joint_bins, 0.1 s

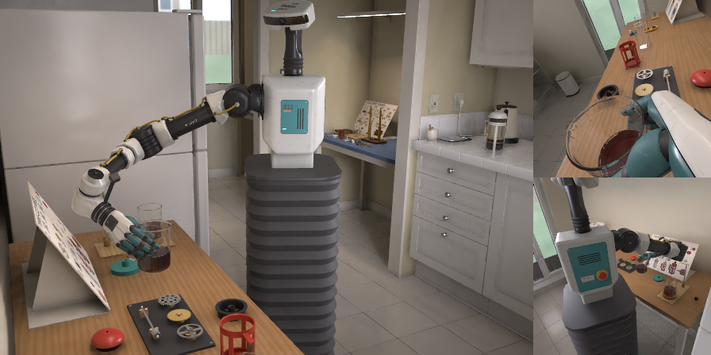R joints -4 67 76 132 -73 -25, 354 -416 133, -23 79 -58, 96 28 0, 89, tips 13 -6 124, 20 100 126, 4 94 126, -13 93 121, -28 95 107. Torso joints 442. Base. Camera 1750 -131 686, -97 2 -26, 2 100 1

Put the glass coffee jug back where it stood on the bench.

132 122 123 121 125 126 197 128 128 128 128 128 128 128 128 128 128 128 128 128 128 128 128 128 128 128
